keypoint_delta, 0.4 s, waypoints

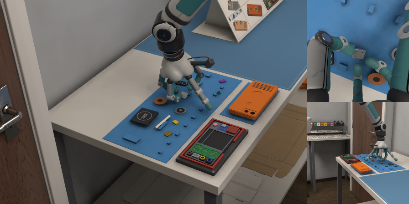R 38 857 1289, 16 97 16, -92 21 -33, 28, tips 0 -22 133, 110 -35 132, 13 18 132, -13 18 132, -109 -35 133. Base. Camera 874, -4 57 82, 100 6 0

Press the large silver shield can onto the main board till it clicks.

R501511501504499502495500499t500500500i504499496m500500500r500500500l496499496 B500500500
